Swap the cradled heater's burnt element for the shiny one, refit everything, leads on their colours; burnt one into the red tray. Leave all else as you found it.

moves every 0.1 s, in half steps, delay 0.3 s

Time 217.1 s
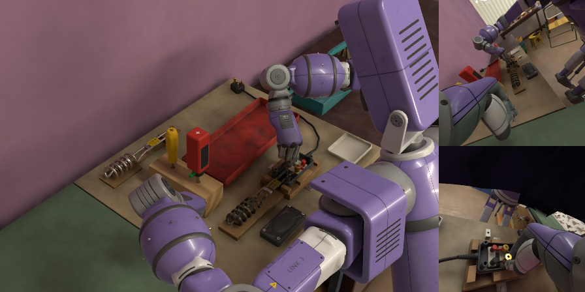C540 R551755542500600499530499405001t516536624i516559625m507545562r490542556e612707570 L490736457500600500451500413000t521456580i517454624m506456575r490460566e512693375

Rt500499500i500502500
Rt501498500i500502500
Ri500502500
Rt501498500
Rt500498500m500500501
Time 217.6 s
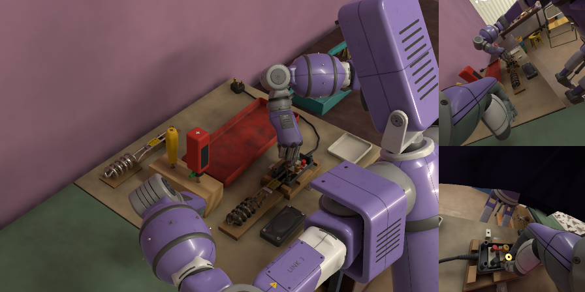C540 R551755542500600499530499405004t516534624i516561625m507545562r490542556e612707570 L490736457500600500451500413000t521456580i517454624m506456575r490460566e512693375

Rt499498500m500500502r500499504
Rt499498500i500501500m500499507r500498506
R501502502500512500500t499498500m500499505r500499507
R504504502502528499500i499501500m499499507r500499506
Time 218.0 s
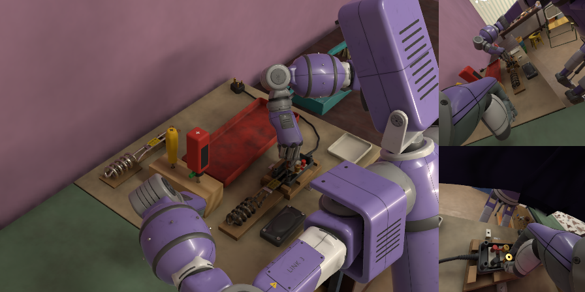C540 R551755542500600499530499405007t516532624i516563625m507545563r490542556e612707570 L490736457500600500451500413000t521456580i517454624m506456575r490460566e512693375

R504504502502550499500m499501504
R501502502500572500500r500500502e568500514
R501502502500586500500m500500502
R501500502500592500500m500500502
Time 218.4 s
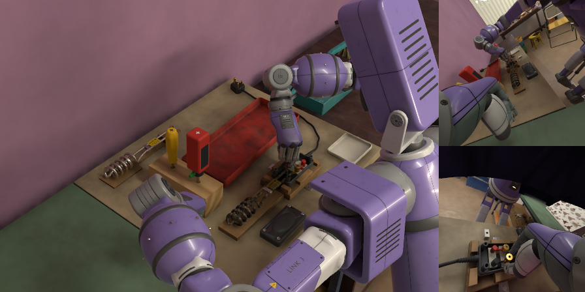C540 R552755542500600500520500402009t515530624i516564625m507544569r490540564e615708571 L490736457500600500451500413000t521456580i517454624m506456575r490460566e512693375

R501500502500588500500
R500500500500590500500m500500502e573482503
R502500499500590500500
R502500499500592500500
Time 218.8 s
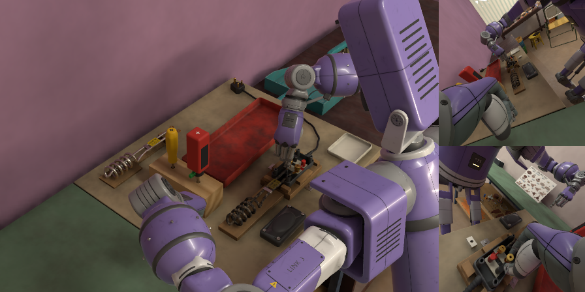C540 R552756542501600500461501408010t515529624i515565625m506544572r490540566e630708574 L490736457500600500451500413000t521456580i517454624m506456575r490460566e513693375

R504500499500590500500t502498501
R504502499500588500500t502497501
R500500500498566501500t501496501
R498500501498534501500t500498500
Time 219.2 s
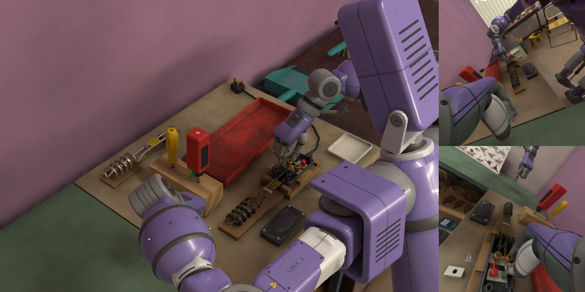C540 R552756542501600501412501452008t514531623i515564625m506544574r490540566e643704574 L490736457500600500451500413000t521456580i517454624m506456575r490460566e512693375

Rt499500500
hold
hold
Rt500505500i500496500
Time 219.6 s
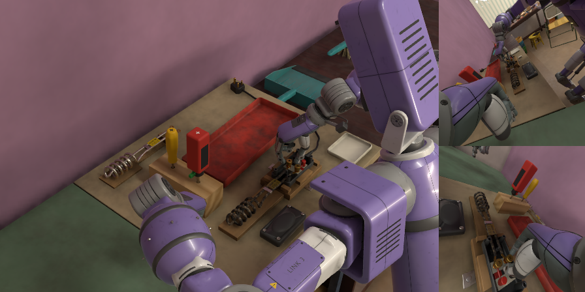C540 R552756542500600499400500497011t516528624i515564625m506544574r490540566e646704574 L490736457500600500451500413000t521456580i517454624m506456575r490460566e512693375

R500500500500496500500
R500500500500492500500t500505500
R500500500500486500500t500504500i501496500
R500500500500476500500t500501500i500499500
R500500500500462500500t501505498i501494498m500500499r500500499e498488501
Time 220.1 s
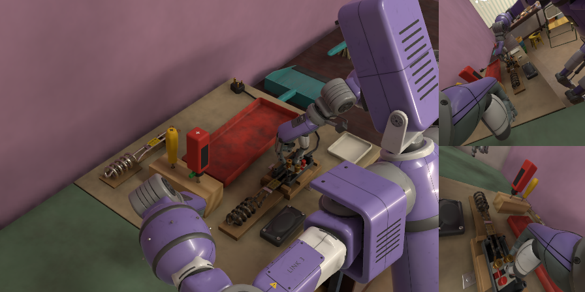C540 R552756542500600500400500496006t515532624i515562625m506544574r490540566e646704574 L490736457500600500451500413000t521456580i517454624m506456575r490460566e512693375

R500500500500442500500t501509497i501490497m500500497r500500497
R498500501500424500500t501511496i502488496
R498500501500410500500t501511496i502487495m500500497r500500497
R499500498498402501500t501512496i502486495m500500497r500500497
